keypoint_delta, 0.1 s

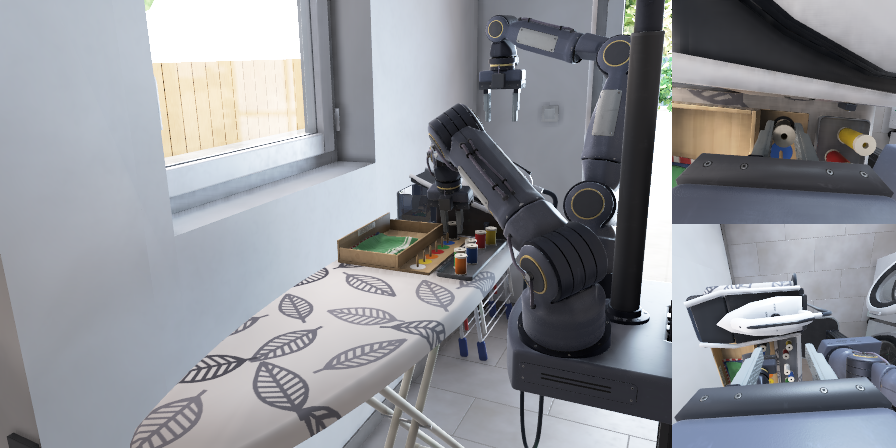R 435 153 1575, 0 100 0, 87 0 -49, 60. L 297 440 1521, 13 97 23, 87 0 -50, 27. Base. Camera 1399, -1 26 96, 100 5 0

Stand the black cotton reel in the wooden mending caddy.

R500500500 L499501501514499491490500505 B500500500
